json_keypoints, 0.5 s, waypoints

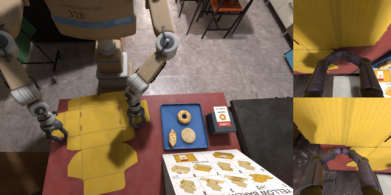R 628 -201 15, 49 6 -87, -13 99 0, 2, tips 0 -12 143, 0 7 145. L 574 204 14, 49 7 -87, -13 99 0, 0, tips 0 7 144, 0 -3 145. Base. Camera 713 211 800, -37 6 -93, 5 100 5
{"right": {"points": [568.5, -209.2, 119.0, 629.2, -212.4, 14.9, 626.3, -190.5, 14.9], "thumb": [0.0, -12.0, 143.4], "index": [0.0, 6.7, 145.3]}, "left": {"points": [514.5, 196.5, 118.3, 572.5, 214.2, 14.3, 575.1, 194.4, 14.3], "thumb": [0.0, 6.6, 143.8], "index": [0.0, -3.3, 144.7]}, "base": [0.0, 0.0, 0.000]}

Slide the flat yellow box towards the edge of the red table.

{"right": {"points": [562.0, -196.4, 116.8, 622.5, -198.6, 12.7, 619.9, -178.7, 12.7], "thumb": [0.0, -0.1, 138.3], "index": [0.0, -9.9, 136.6]}, "left": {"points": [511.8, 185.6, 115.7, 569.5, 203.9, 11.6, 572.3, 184.1, 11.6], "thumb": [0.0, -14.4, 131.8], "index": [0.0, 28.6, 122.7]}}
